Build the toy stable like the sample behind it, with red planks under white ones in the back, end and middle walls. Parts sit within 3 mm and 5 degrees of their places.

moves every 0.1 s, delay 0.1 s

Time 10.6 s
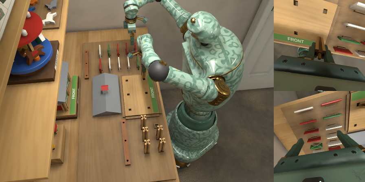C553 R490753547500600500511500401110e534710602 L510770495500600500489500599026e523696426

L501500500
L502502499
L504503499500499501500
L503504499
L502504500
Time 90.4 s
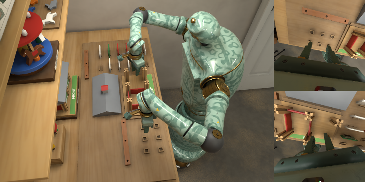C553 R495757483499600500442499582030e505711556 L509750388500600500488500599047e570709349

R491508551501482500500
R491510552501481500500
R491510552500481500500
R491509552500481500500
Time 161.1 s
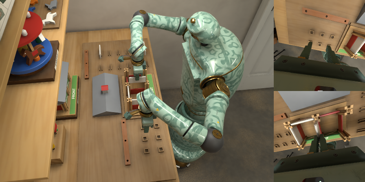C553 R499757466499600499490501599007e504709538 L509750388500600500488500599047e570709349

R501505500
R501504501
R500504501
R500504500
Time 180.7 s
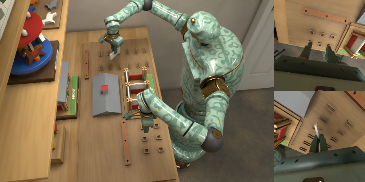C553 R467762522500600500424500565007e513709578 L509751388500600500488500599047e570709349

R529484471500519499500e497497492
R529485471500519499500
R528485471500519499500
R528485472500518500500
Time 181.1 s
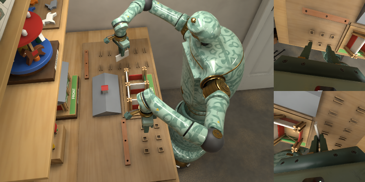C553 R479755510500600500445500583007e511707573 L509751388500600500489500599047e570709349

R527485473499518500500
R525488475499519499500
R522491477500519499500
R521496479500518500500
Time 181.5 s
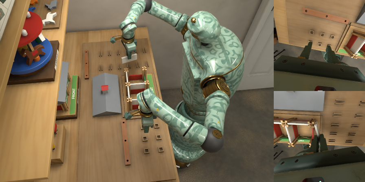C553 R489750499500600500469500595007e509705567 L509751388500600500488500599047e570709349

R520500480500517500500
R514507486500513500500
R507511493499508499500
R503509498499504499500
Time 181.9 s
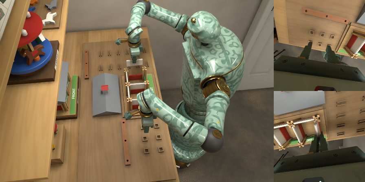C553 R495752493500600500488500599007e507708563 L509751388500600500488500599047e570709349

hold
hold
hold
R501500501501500501500
R502503501
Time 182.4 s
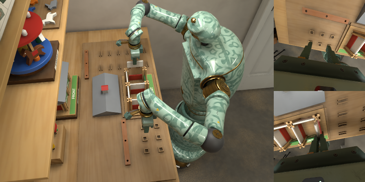C553 R495753493500600500489500599007e507708563 L509751388500600500488500599047e570709349

R502504501501500501500
R501505501
R500505500
R501505500
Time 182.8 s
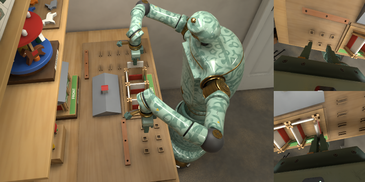C553 R496755493499600501489499599007e507709563 L509751388500600500488500599047e570709349

R501504500
R500504500
R500505500
R501505500
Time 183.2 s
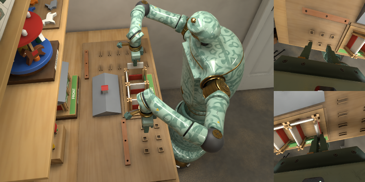C553 R496758493499600501489499599007e507711563 L509751388500600500488500599047e570709349

R501504500
R501504500
R501504501
R500504501
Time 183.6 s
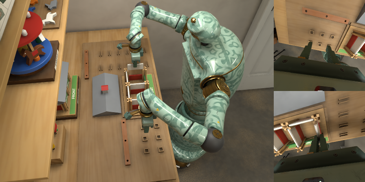C553 R496760493499600501489499599007e506712564 L509751388500600500488500599047e570709349

R500504500
hold
hold
hold
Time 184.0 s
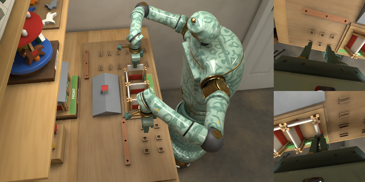C553 R496761493499600501489499599007e506713564 L509751388500600500488500599047e570709349

R501507500
R501516500
R500520501
R500519501
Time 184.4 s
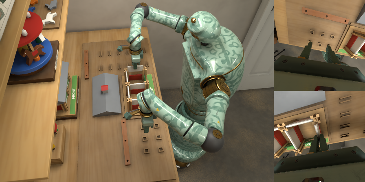C553 R496765493499600501489499599007e506716564 L509751388500600500488500599047e570709349

R501515500
R501509500
R501504500
hold
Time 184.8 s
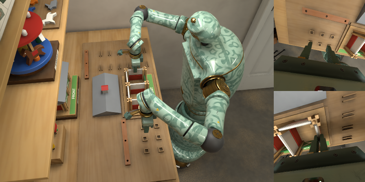C553 R496771493499600501489499599007e505719564 L509751388500600500488500599047e570709349

hold
R500500500500500500523
hold
hold
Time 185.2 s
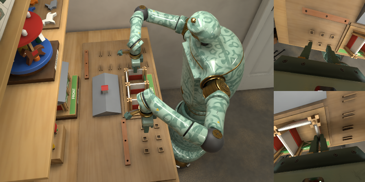C553 R496771493499600501489499599030e505719564 L509751388500600500488500599047e570709349

hold
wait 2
R501499501 L500499501
R501499502 L499499502 B500500502
R502499504500501500500 L498499504500501500500 B501500505
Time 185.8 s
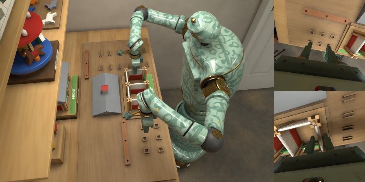C553 R496771493499600501489499599030e505719564 L509750388500600500488500599047e570709349

R502499506500502500500 L496500505500502500500 B501499508
R502500508500503500500 L494500507500502500500 B502499511
R503500510500503500500 L494499509500503500500 B502499513
R504500511500503500500 L493499510500503500500 B502499515
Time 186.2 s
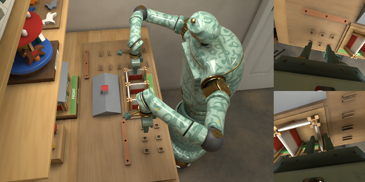C553 R496771493499600501490499599030e503719564 L508750388500600500488500599047e570708350

R505499513500503500500 L492500511500504500500 B502499517
R505499514500504500500 L491499512500504500500 B503498519
R505500515500504500500 L490499513500504500500 B503498521
R505500516500504500500 L489500514500504500500 B503498522
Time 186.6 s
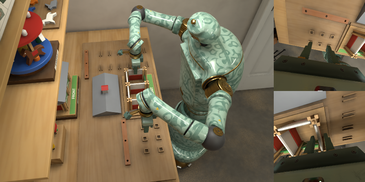C553 R496771493499600501490499599030e499720565 L508750388500600500489500599047e571706351

R506500517500505500500 L489500515500504501500 B503499523
R506499517501505500500 L489499515500505501500 B503499523
R506500517501505500500 L489499515500505500500 B503498524
R506500517500504500500 L488499515500505500500 B503498524
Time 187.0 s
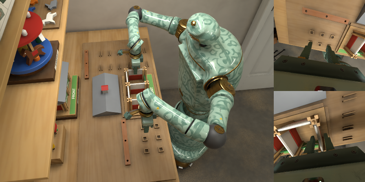C553 R496771493499600501490499599030e495720565 L509751388500600500489500599047e572704352

R505500517500504500500 L488499516500505500500 B503498523
R505499516500504500500 L489500515500504500500 B503498522
R505499515500505500500 L490500513500504501500 B503498521
R505500515500504500500 L491499513500504501500 B503499520
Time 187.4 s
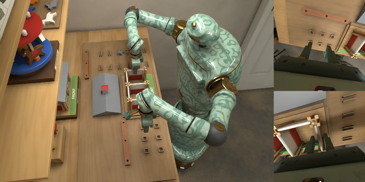C553 R496771493499600501489499599030e491721565 L509751388500600500488500599047e573703354

R505500513500503500500 L492499512500504500500 B503499519
R505499512500503500500 L492500511500503500500 B502499517
R504499511500503499500 L493500509500503500500 B502499515
R503499509500503500500 L494499508 B502499512
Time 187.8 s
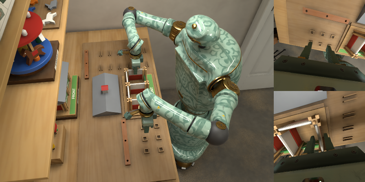C553 R496771493499600500489499599030e488721564 L509751388500600500488500599047e574703355

R502500507501502500500 L495499506500502500500 B502499510
R502500505501501500500 L497500505 B501499507
R502500503500501500500 L499499503 B500499505
R501499502
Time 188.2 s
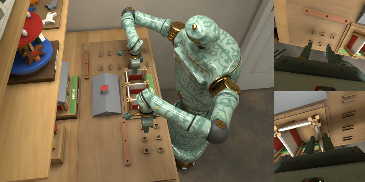C553 R496771493499600501489499599030e486721564 L509751388500600500488500599047e574702355

hold
L500500500
hold
hold
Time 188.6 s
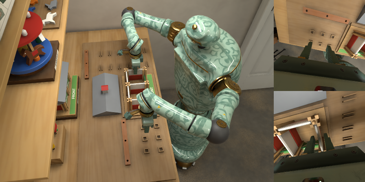C553 R496771493499600501489499599030e486721564 L509751388500600500488500599047e574702355

hold
R501487500 L498503500500504500504
R501475503 L495506501500509500500
R499467514 L492510501500514500500
